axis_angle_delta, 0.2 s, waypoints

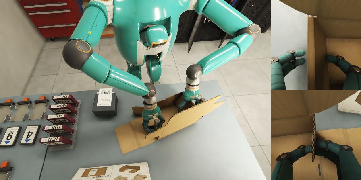R 531 -127 29, 50 3 -87, 5 -100 0, 0, tips 0 -11 130, 12 6 130, -12 4 131. L 492 88 28, 47 -7 -88, 5 -99 10, 50, tips 0 34 132, 12 -33 133, -12 -33 133. Base. Camera 690 -252 717, -52 12 -85, 27 96 -3

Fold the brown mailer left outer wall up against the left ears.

right position: 0.0 0.1 -0.2; rotation: -0.28 -0.35 0.89 0.2; thumb: 0.0 0.8 -0.3; index: 0.0 -1.1 -0.8; middle: 0.0 -0.6 -0.3
left position: 0.0 -0.3 0.0; rotation: -0.90 -0.12 -0.41 3.0; gripper: 5.3; thumb: 0.0 0.1 0.1; index: 0.0 0.0 0.0; middle: 0.0 0.0 0.0
base: 0.0 0.0 0.0
